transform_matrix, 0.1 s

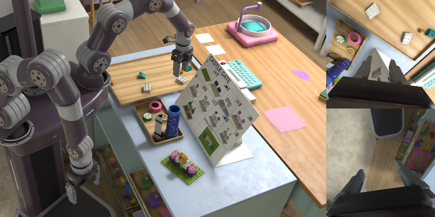R 323 -133 148, 0 0 -100, 0 100 0, 94. L 191 604 171, 3 -2 -100, 7 100 -2, 50. Base. Camera 985 -687 1325, -41 61 -68, 79 61 7
right matrix: -1.000 0.000 -0.001 0.323 0.000 1.000 -0.001 -0.133 0.001 -0.001 -1.000 0.148; gripper: 0.094
left matrix: -0.997 0.073 0.027 0.191 0.073 0.997 -0.017 0.604 -0.028 -0.015 -0.999 0.171; gripper: 0.050
base: 0.000 0.000 0.000

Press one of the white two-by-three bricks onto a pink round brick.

left matrix: -0.998 0.066 0.003 0.170 0.066 0.998 0.000 0.645 -0.003 0.000 -1.000 0.144
